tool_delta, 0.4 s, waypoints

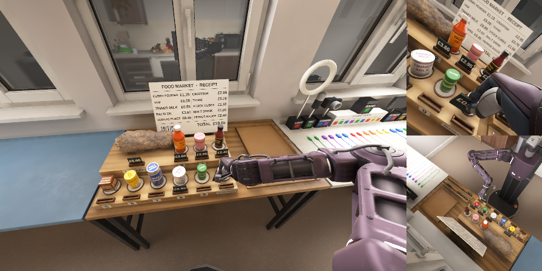R 75 480 320, -15 99 5, -12 -7 99, 0, tips 12 30 104, 20 42 105, 5 44 105, -8 35 47, -18 35 43. Base. Head -8 40. Camera 612, 0 65 76, 100 0 0

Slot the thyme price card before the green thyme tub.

R558498529500502500499t503517494i499495497m500494497r500499501l500500500 B500500500
